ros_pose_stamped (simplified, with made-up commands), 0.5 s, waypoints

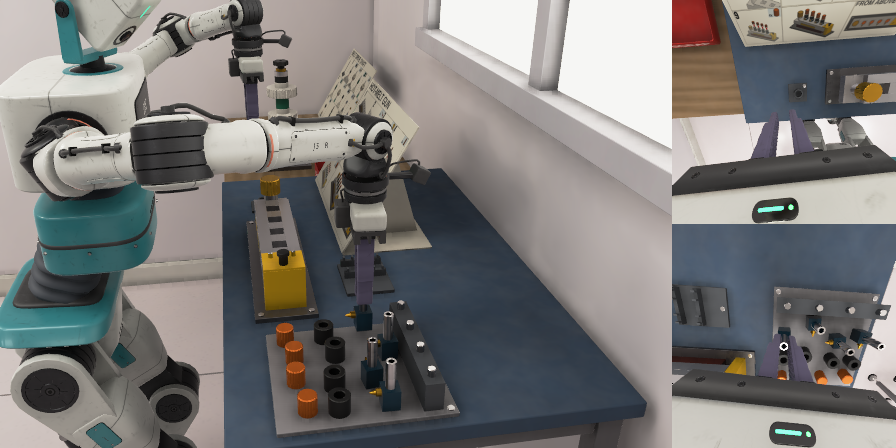R 487 -331 81, 0 0 -100, -9 -100 0, 14. L 353 284 180, 0 0 -100, 7 -100 0, 21. Base. Camera 294 -1216 627, 15 89 -43, 99 -17 -1
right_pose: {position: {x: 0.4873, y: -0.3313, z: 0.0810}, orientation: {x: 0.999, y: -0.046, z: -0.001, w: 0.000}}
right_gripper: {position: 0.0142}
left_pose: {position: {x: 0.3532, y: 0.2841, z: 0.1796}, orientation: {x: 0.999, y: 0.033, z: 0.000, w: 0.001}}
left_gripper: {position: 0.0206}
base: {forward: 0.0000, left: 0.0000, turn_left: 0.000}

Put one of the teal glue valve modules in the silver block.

right_pose: {position: {x: 0.4590, y: -0.2402, z: 0.1535}, orientation: {x: 0.999, y: -0.047, z: 0.000, w: 0.000}}
right_gripper: {position: 0.0001}
left_pose: {position: {x: 0.3530, y: 0.2843, z: 0.1797}, orientation: {x: 0.999, y: 0.033, z: 0.001, w: 0.001}}
base: {forward: 0.0000, left: 0.0001, turn_left: 0.000}
